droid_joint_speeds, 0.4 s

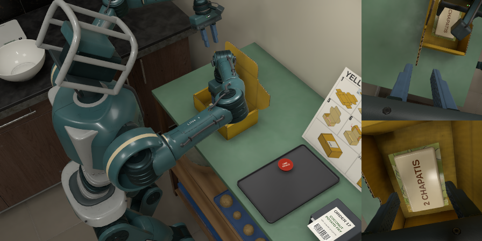R joints 95 1 -109 67 103 -76 -29, 505 34 77, -1 -1 -100, 100 4 -1, 74. L joints 108 37 -105 69 121 -82 -58, 568 203 230, 1 -32 -95, -100 -5 0, 30. Torso joints 381. Base. Camera -128 -897 1243, 29 61 -74, 85 -52 -10

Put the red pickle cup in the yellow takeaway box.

[0.25, 0.50, 0.00, 0.53, 0.06, -0.05, -0.01, 0.38, 0.00, 0.00, 0.00, 0.00, 0.00, -0.01, 0.00, 0.73, -0.003, 0.000, 0.000, 0.000]
